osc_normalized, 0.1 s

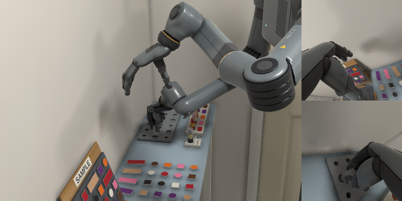R 482 -263 43, 3 -7 -100, 40 -91 7, 11, tips 16 33 123, 25 61 125, 6 61 124, -13 40 64. L 514 75 363, 0 0 -100, -100 0 0, 96, tips 17 13 122, 29 -106 123, 6 -107 125, -18 -107 121. Base. Camera 552 1168 821, -4 -91 -42, -100 6 -4

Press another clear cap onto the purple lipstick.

[-0.093, -0.015, 0.058, 0.000, 0.000, 0.000, 1.00, 0.003, 0.008, -0.006, 0.000, -0.010, -0.004, 0.000, 0.000, 0.000, 0.000, 0.000, -0.006, 0.000, 0.000, 0.000, 0.000, 0.000, 0.000, -1.00, 0.000, 0.000, 0.000, 0.000, 0.000, 0.000, 0.000, 0.000, 0.000, 0.000, 0.000, 0.000, 0.000, 0.000, 0.000]
